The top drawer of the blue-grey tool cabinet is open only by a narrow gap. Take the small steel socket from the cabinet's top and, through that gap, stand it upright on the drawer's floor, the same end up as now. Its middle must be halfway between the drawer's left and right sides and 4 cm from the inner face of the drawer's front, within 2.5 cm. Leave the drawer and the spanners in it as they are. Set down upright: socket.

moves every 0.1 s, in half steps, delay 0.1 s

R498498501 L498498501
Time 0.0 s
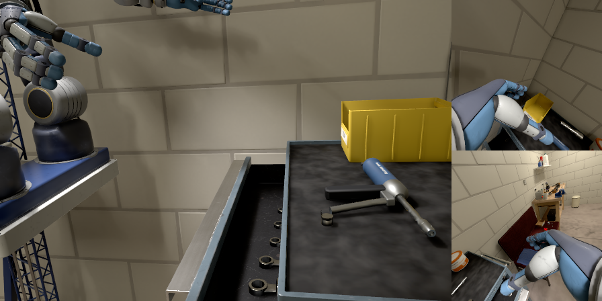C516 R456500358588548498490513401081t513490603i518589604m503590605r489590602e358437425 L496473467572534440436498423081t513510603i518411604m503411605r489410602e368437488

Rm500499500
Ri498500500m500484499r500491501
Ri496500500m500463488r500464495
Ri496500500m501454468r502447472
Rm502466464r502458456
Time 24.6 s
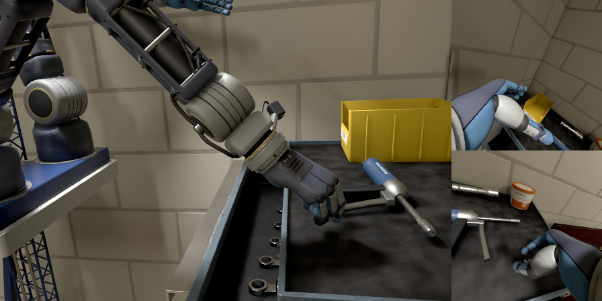C516 R533562366534588533569500428010t512523605i512555605m506537556r492535550e437468379 L496473467572534439436498423081t513510603i518411604m503411605r489410602e368437488

R499512498
R498510501
R498510501
R496508501
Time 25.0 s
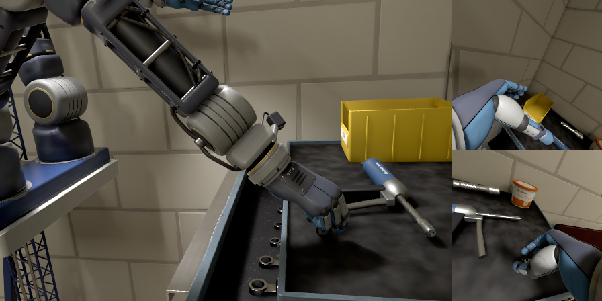C516 R533564366534588533570500428010t512523605i512555605m506537556r492535550e437471376 L496473467572534439436498423081t513510603i518411604m503411605r489410602e368437488

R497506503
R498504501
R498502501
R498502501
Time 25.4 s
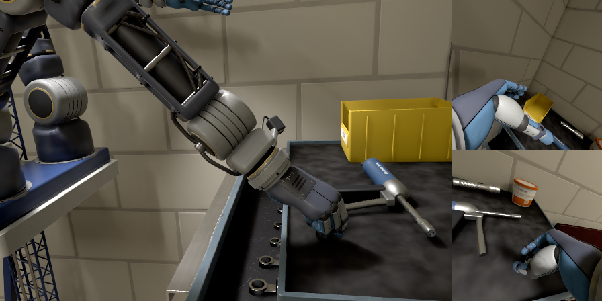C516 R533565366534588533570500429010t512523605i513555605m506537556r492535550e437471376 L496473467572534440436498423081t513510603i518411604m503411605r489410602e368437488

hold
hold
R498500501t500506499i501494499
R498498501t500502500i500498500
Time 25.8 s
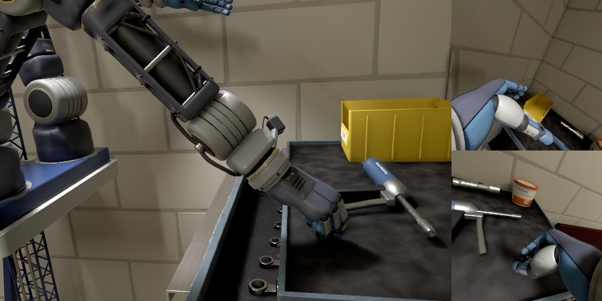C516 R533566366534588533570500429010t513523605i513555606m506537556r492535550e438471376 L496473467572534440436498423081t513510603i518411604m503411605r489410602e368437488

R498496501t500499500i500501500
R498492501t500497500i500503500
R498480501t500495500i500505500
R498472501499498502500t500486499i500514499m500499502r500499503
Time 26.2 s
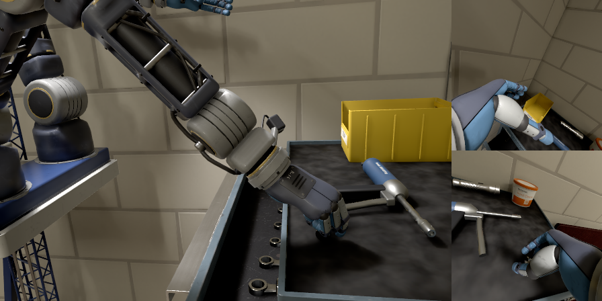C516 R533563366533588533570501429017t512519605i512560606m506537556r492535550e437470377 L496473467572534440436498423081t513510603i518411604m503411605r489410602e368437488

R499478502493496512500t500489500i500512500m500500505r500499504
R501486502489496520500r500499504e540490607
R504486505486496525500i500502500m500500504r500500503e543504612
R502486501485496527500e541516605
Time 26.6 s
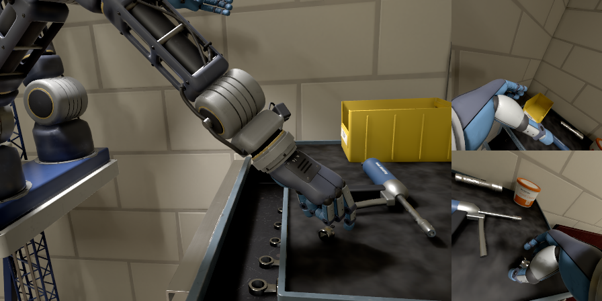C516 R533560366518595527572506431031t512509605i512570606m506536561r492534555e444468396 L496473467572534439436498423081t513510603i518411604m503411605r489410602e368437488

R503486503483496528500
R502488499484496530500
R502488499484494530500
R501488502484494530500
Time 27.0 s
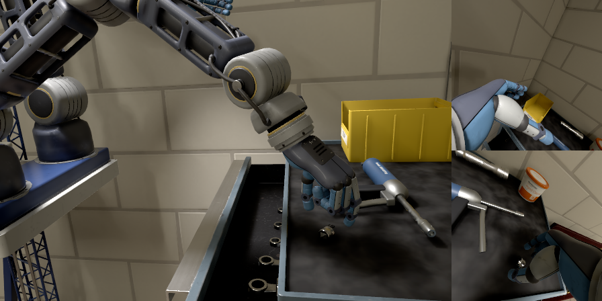C516 R534558366496599516573514433031t512509605i512569605m506536562r492534555e451474412 L496473467572534440436498423081t513510603i518411604m503411605r489410602e368437488

R501490502484496530500
R502492501484496530500
R502492501486496529500
R503490503486494529500
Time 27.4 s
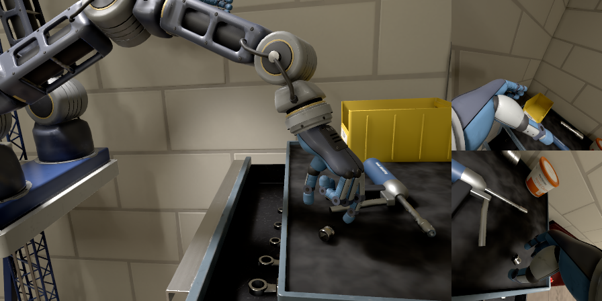C516 R534557366476597506571521433031t512509605i512570605m506536562r492534555e456483417 L496473467572534440436498423081t513510603i518411604m503411605r489410602e368437488

R503490503484494530500
R503492503484494530500
R501494502486496525500
R500494500491498519500
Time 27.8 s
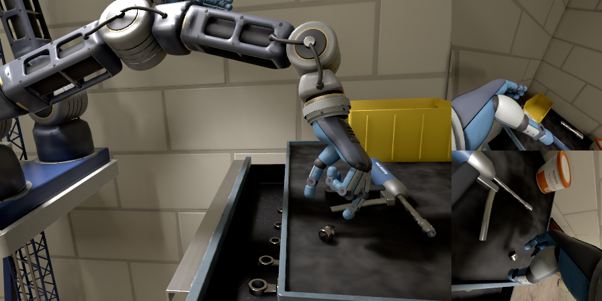C516 R534555366455589493568529433031t512509605i512570605m506536562r492534555e461494416 L496473467572534439436498423081t513510603i518411604m503411605r489410602e368437488

R499496502493498512500
hold
R499498502499498502500
hold
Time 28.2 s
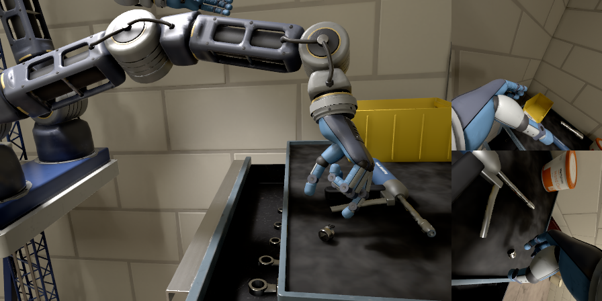C516 R534555367451586490567530433031t512509605i512570605m506536562r492534555e462497415 L496473467572534439436498423081t513510603i518411604m503411605r489410602e368437488

hold
hold
R503514497500504500500t500505500i500495500
R507532496500506500500
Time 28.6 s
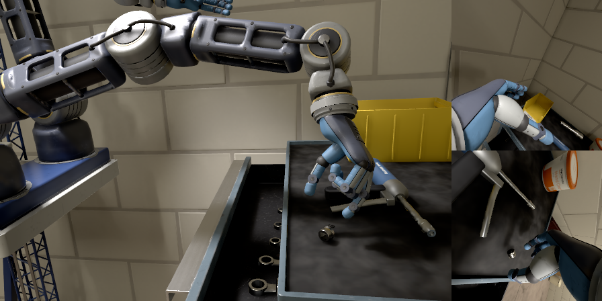C516 R535556366450586490567531432030t512510605i512568605m506536562r492534555e463499414 L496473467572534439436498423081t513510603i518411604m503411605r489410602e368437488

R505540496500506500500t500505500i500495500
R503536497500504500500t500505500i500495500
R499528498i500495500
R498518501t500504500i500494500
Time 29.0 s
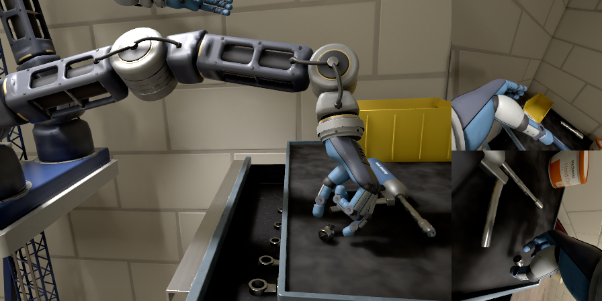C516 R536564366450586492564531430020t513516605i512562605m506536562r492534555e464506411 L496474467572534440436498423081t513510603i518411604m503411605r489410602e368437488

R499508502t500505500i500494500
R498504501t500505500i500494500
Rt500505500i500494500
Rt500506500i501494500
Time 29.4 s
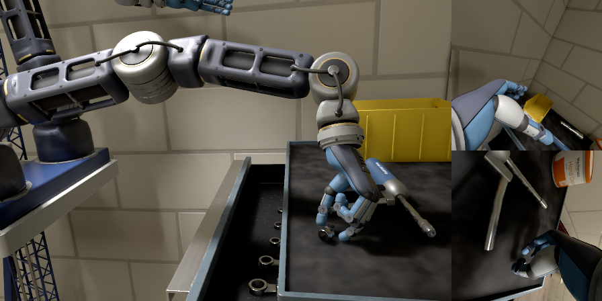C516 R536566366450586492564531430012t513521605i512555606m506536562r492534555e464506412 L496473467572534439436498423081t513510603i518411604m503411605r489410602e368437488

Rt500503499i500497499
Rt501506498i501494498m499500499r500500499
Rm500500497r500500497
hold
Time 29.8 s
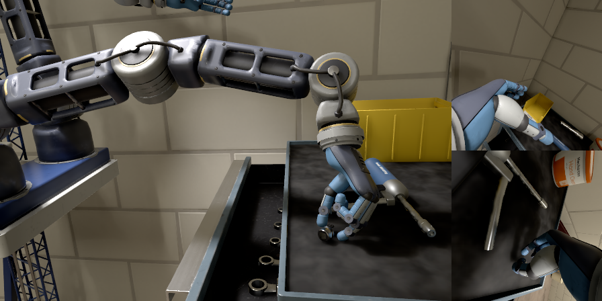C516 R536566366450586492564531430011t513522605i513554605m505536561r492534554e464506412 L496473467572534439436498423081t513510603i518411604m503411605r489410602e368437488

Rm500500497r500500498
Rt500506499r500501498
hold
R498496501
R498490501
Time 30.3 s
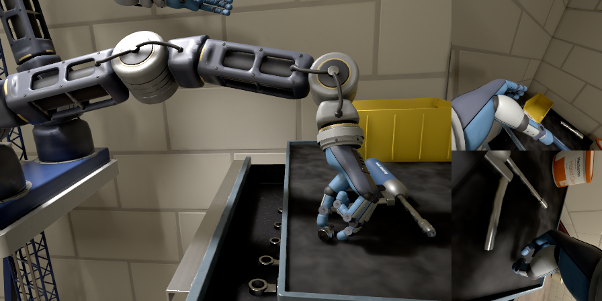C516 R536565366450586492564531430011t513522605i513554605m505536558r492535551e464506412 L496473467572534439436498423081t513510603i518411604m503411605r489410602e368437488

R498482501
R498470501
R496464499
R496476499
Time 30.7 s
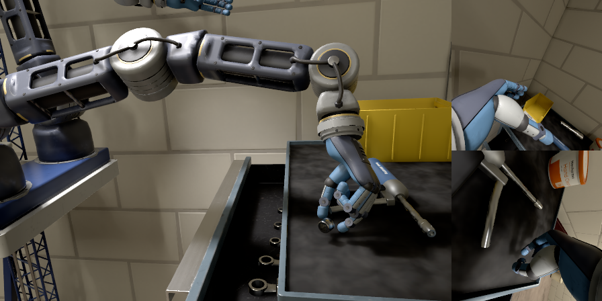C516 R536560366450586492564531430011t513522605i513554605m505536558r492535551e464504411 L496473467572534439436498423081t513510603i518411604m503411605r489410602e368437488

R498490501
hold
hold
R496496499504504493500
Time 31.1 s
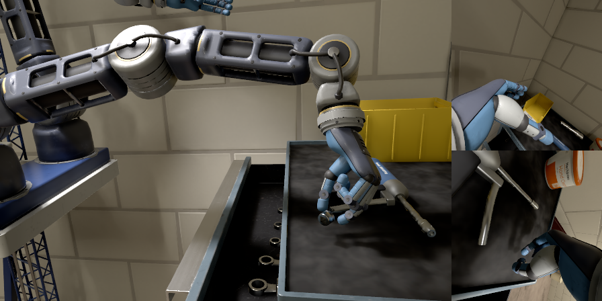C516 R536559366450586492564531430011t513522605i513554605m505536558r492535551e464504411 L496473467572534439436498423081t513510603i518411604m503411605r489410602e368437488

R496494499508506485500
R494490500514506477500
R493490498517508472500
R491490496518510470500
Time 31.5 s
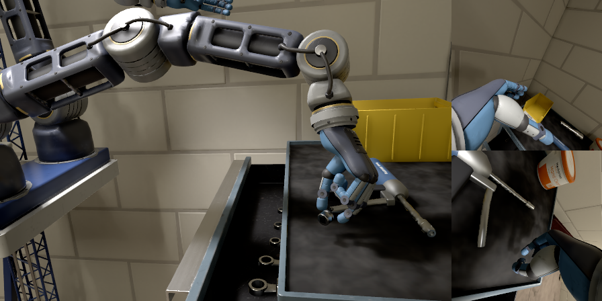C516 R535558366466594504565527429011t513522605i513554605m505536558r492535551e461493414 L496473467572534439436498423081t513510603i518411604m503411605r489410602e368437488

R489492499520510467500
R489492499520508467500
R487492498520508467500e474448491
R487494498520508467500
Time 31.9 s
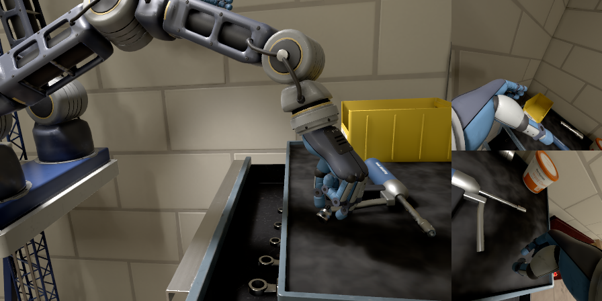C516 R534557366488597518566522429011t513522605i513554605m505536558r492535551e454480413 L496473467572534439436498423081t513510603i518411604m503411605r489410602e368437488

R487496498520506469500
R488498495520506469500
R489502497520506467500
R491506498520506467500
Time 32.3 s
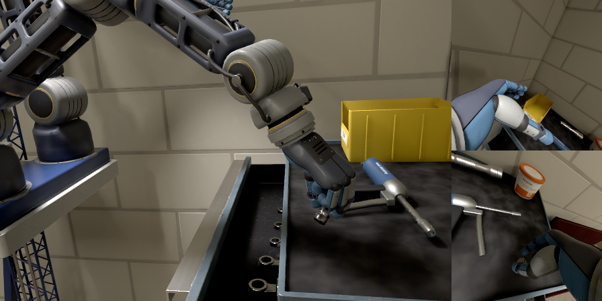C516 R533558366512594533568516428011t513522605i513554605m505536558r492535551e447470404 L496473467572534439436498423081t513510603i518411604m503411605r489410602e368437488

R493506498518504470500
R495504497516502475500
R496504499515502479500
R496506501513502482500
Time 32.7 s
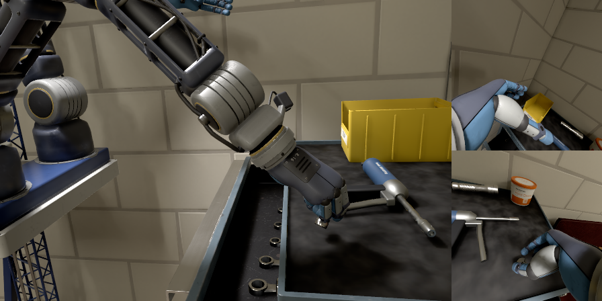C516 R533559365532584544568512428011t513522605i513554605m505536558r492535551e438467384 L496473467572534439436498423081t513510603i518411604m503411605r489410602e368437488

R495508504511502482500
R497504503511500482500
R498500501513500482500
R498500501513500480500t501506499
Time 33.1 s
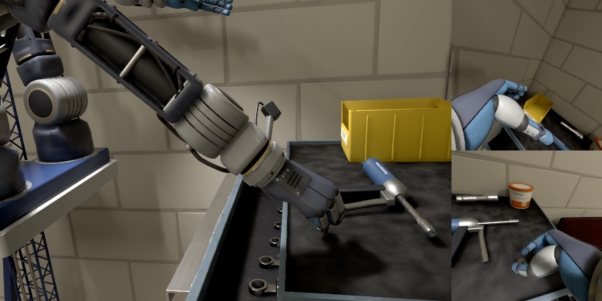C516 R533560366541576549569509428011t513522605i513554605m505536558r492535551e428476360 L496473467572534439436498423081t513510603i518411604m503411605r489410602e368437488

R496502501516500475500
R496504501520502469500
R498506499521502467500
R498506501521500467500
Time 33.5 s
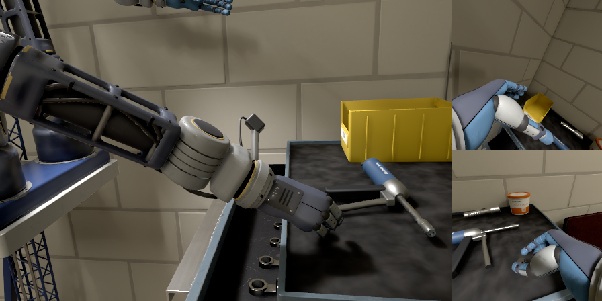C516 R533562365558557559569504428011t513522605i513554605m505536558r492535551e416501337 L496473467572534439436498423081t513510603i518411604m503411605r489410602e368437488

R498504501517500472500
R496504501513500480500t501507499i501494499m500500499
R497504503509500487500t501506499i500495499
R499504502506500492500
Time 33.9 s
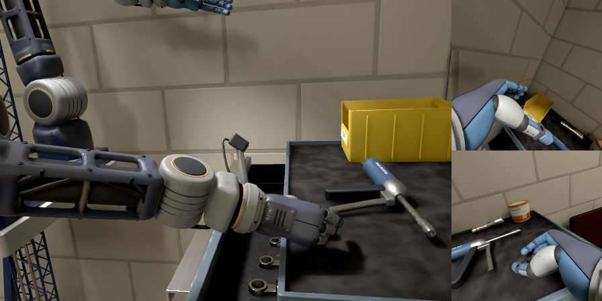C516 R533562365565544563569501428011t513522605i513554606m505536557r492535551e409522331 L496473467572534439436498423081t513510603i518411604m503411605r489410602e368437488

R499504502
R498508501
R498506501
R499506502
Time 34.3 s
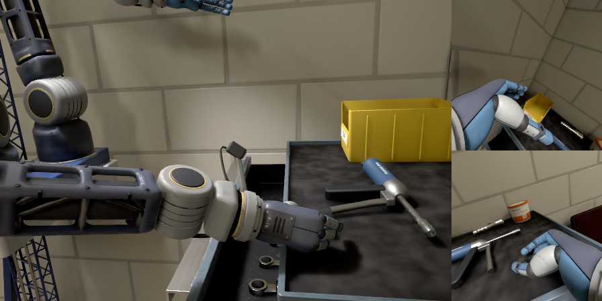C516 R533564365565542563569500428011t514522605i513554606m505536557r492535551e408526330 L496473467572534440436498423081t513510603i518411604m503411605r489410602e368437488

hold
hold
hold
R498498501t499503499i500497499
R498496501t500501500i500499500
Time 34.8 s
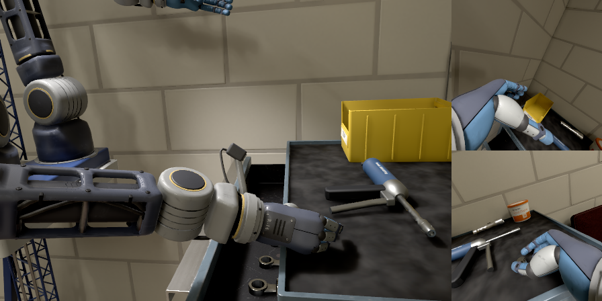C516 R533564365565542563570500428011t514521605i513554606m505536557r492535551e408526330 L496473467572534440436498423081t513510603i518411604m503411605r489410602e368437488

Rt500498500i500502500
R498492501t500496500i500504500
R498480501498498501500t500491500i500511500m500500501r500500501
R499470502496496501500t499486500i500517500m500500502r500499503
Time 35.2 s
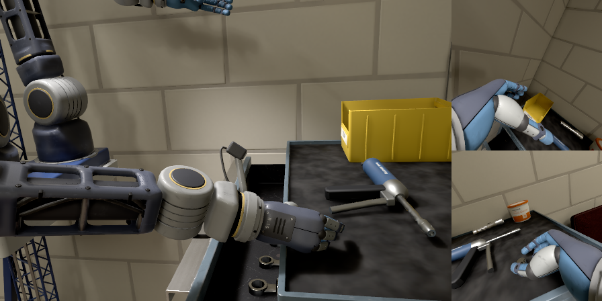C516 R533562365565542563570500428018t514517605i513559606m505536557r492535551e409524330 L496473467572534440436498423081t513510603i518411604m503411605r489410602e368437488

R499474502487488504500t499489500i500513500m500500504r500499503
R501482502476482505500t499494499m500500504r500499503
R500488500471478506500
R500490500471476508500
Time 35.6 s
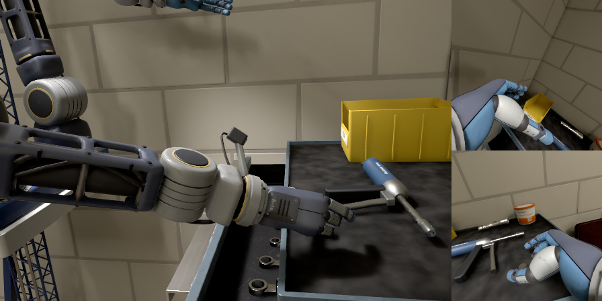C516 R533559365553556563579492440035t513507604i513572606m505536562r492534555e412510333 L496473467572534440436498423081t513510603i518411604m503411605r489410602e368437488

R501488502471476508500r500500501
R501488502471478508500
R501488502471478508500
R501490502471476508500
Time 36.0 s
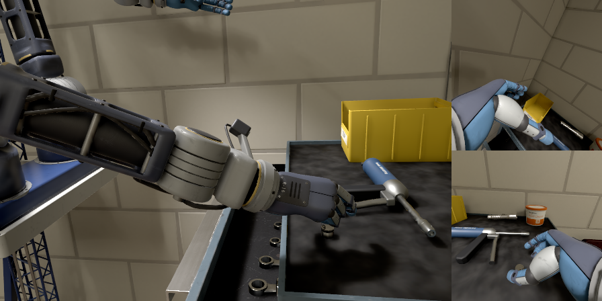C516 R533558366541570558588486455035t513507604i513572606m505536562r492534555e417495340 L496473467572534440436498423081t513510603i518411604m503411605r489410602e368437488

R501490502473476508500
R501490504473478508500
R501490504471478508500
R501490504471476508500
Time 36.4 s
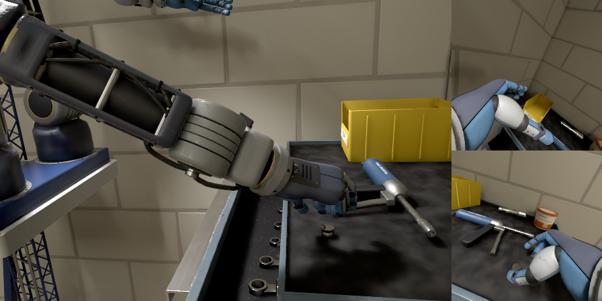C516 R533556366525585546596485477035t513507604i513572606m505536562r492534555e423485348 L496473467572534440436498423081t513510603i518411604m503411605r489410602e368437488

R501488504471476506500
R501490504471478507500
R501492504471478508500
R501490504471478508500
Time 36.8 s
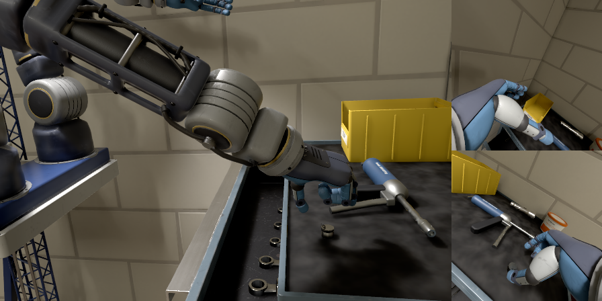C516 R533555366514594532599487494035t513507604i513572606m505536562r492534555e428480356 L496473467572534440436498423081t513510603i518411604m503411605r489410602e368437488

R499490504471476508500
R499492504471476508500
R502492506473478508500
R500492506473478508500
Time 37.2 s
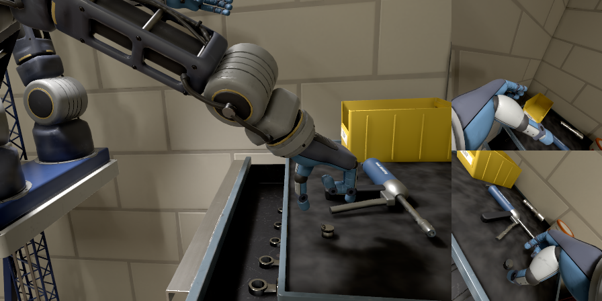C516 R533554366504599513599494514035t513507604i513572606m505536562r492534555e433476364 L496473467572534440436498423081t513510603i518411604m503411605r489410602e368437488

R499494504477482507500
R501494504483488505500
R499496502490492503500
R499498502496496501500
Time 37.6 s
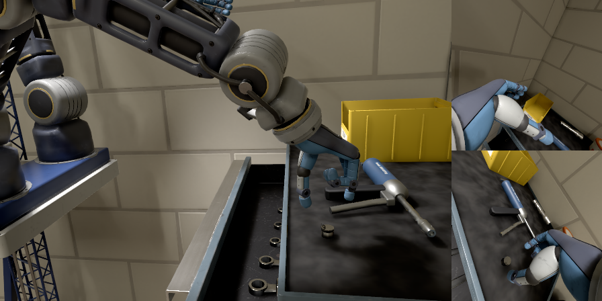C516 R533553366500600500597500525035t513507604i513572606m505536562r492534555e435475368 L496473467572534440436498423081t513510603i518411604m503411605r489410602e368437488

hold
R499498502
hold
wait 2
R499512502499492498500t500506501i500497500
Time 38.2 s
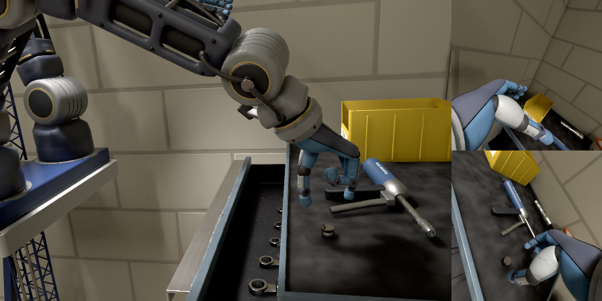C516 R534553366500600500597500525035t513507604i513572606m505536562r492534555e435475369 L496473467572534440436498423081t513510603i518411604m503411605r489410602e368437488

R499526504499484498500
R499534502500482500500t500505500i500497499
R499534502500484500500t500504500i500496500
R499528502499490498500i500495500
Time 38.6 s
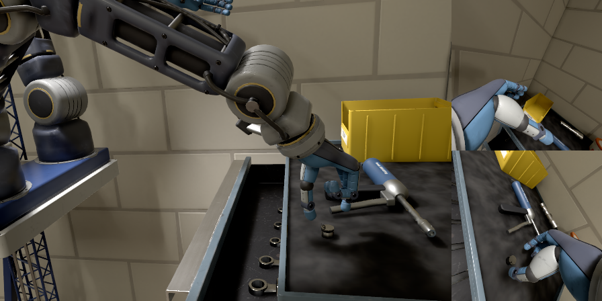C516 R534561367500600500593500537026t513513605i513567605m505536562r492534555e437481364 L496473467572534440436498423081t513510603i518411604m503411605r489410602e368437488

R498520501t500504500i500495500
R498512501500500500500t500504500i500495500
Rt500504500i500495500
R498500501t499504500i500495500
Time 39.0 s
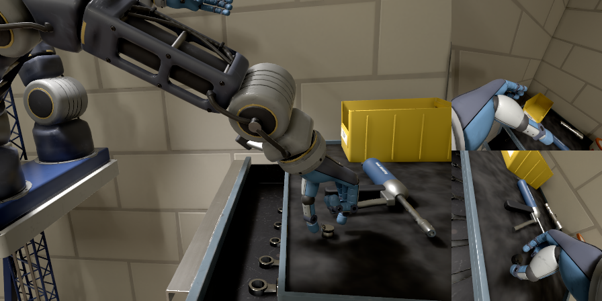C516 R534564367500600500593500538019t513517605i513561605m505536562r492534555e437483363 L496473467572534440436498423081t513510603i518411604m503411605r489410602e368437488

Rt499504500i500494500
Rt500505500i500494500
Rt500505500i500494500
Rt500505500i500494500
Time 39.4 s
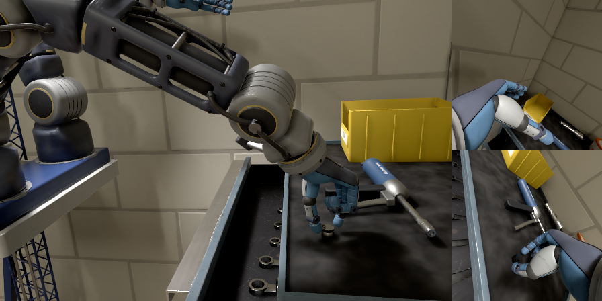C516 R534564367500600500593500538011t513522605i513555606m505536562r492534555e437483363 L496473467572534439436498423081t513510603i518411604m503411605r489410602e368437488

Rt500502499i500497499
Rt500506498i501493498m500500499r500500498
Rt500508498m500500497
Rt501509498i501492498r500500497
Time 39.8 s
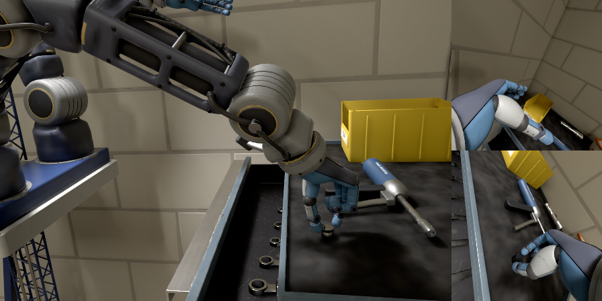C516 R534564367500600500593500538010t512522604i513554605m506536560r492534554e437483363 L496473467572534440436498423081t513510603i518411604m503411605r489410602e368437488

R498496501m500500497
R498488501m500500497r500500498
R498480501r500500498
R498470501
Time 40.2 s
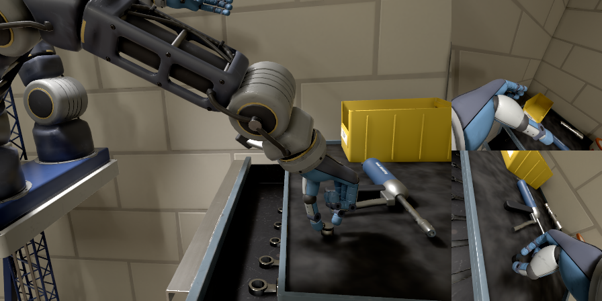C516 R534562367500600500593500538010t513523604i513554606m506537557r492534551e437482364 L496473467572534440436498423081t513510603i518411604m503411605r489410602e368437488

R498464501m500500498r500500498
R498464501
R498468501
Rm500501499r500501499
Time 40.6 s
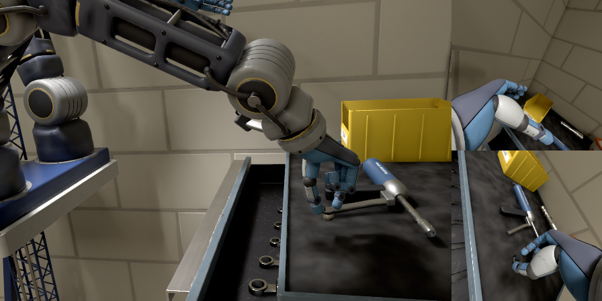C516 R534555367500600499593500538010t513523604i513554606m506537555r492534550e436479365 L496473467572534440436498423081t513510603i518411604m503411605r489410602e368437488

R498492501
hold
hold
R489498520500492500500
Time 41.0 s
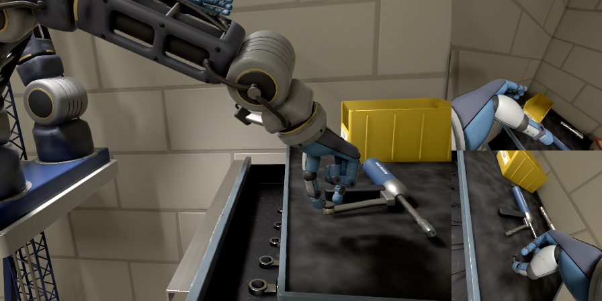C516 R534554367500600500593500538010t513523604i513554606m506538554r492535549e435478365 L496473467572534440436498423081t513510603i518411604m503411605r489410602e368437488

R481498541500482500500
R472498560500474500500
R466496577500466500500
R462496584500462500500
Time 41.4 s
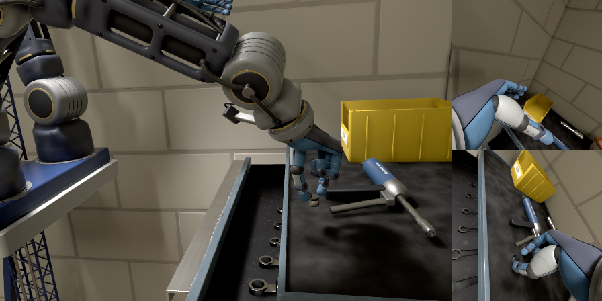C516 R529554379500600500584500554010t513523604i513554606m506538554r492535549e433476365 L496473467572534440436498423081t513510603i518411604m503411605r489410602e368437488

R462498584500462500500
R462498584500464500500
R460496585501464502500
R460496585501462502500
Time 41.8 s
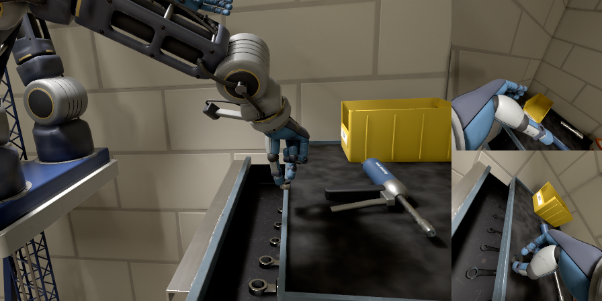C516 R519554400500600499563500578010t513523604i513554606m506538554r492535549e432474366 L496473467572534440436498423081t513510603i518411604m503411605r489410602e368437488

R462498584502462499500
R464506583502462499500
R466520577500464500500
R473546558501464502500
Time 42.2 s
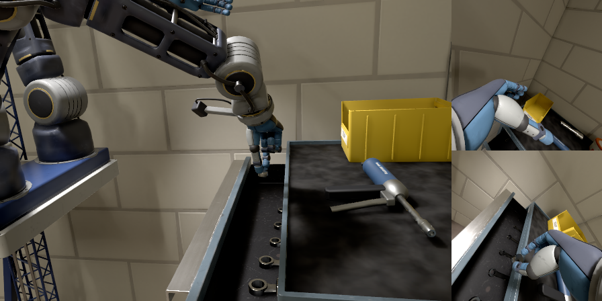C516 R512557417500600500539500592010t513523604i513554606m506538554r492535549e435475367 L496473467572534440436498423081t513510603i518411604m503411605r489410602e368437488

R483572534501464502500
R492588515500468500500
R495592506500476500500
R496586501500488500500
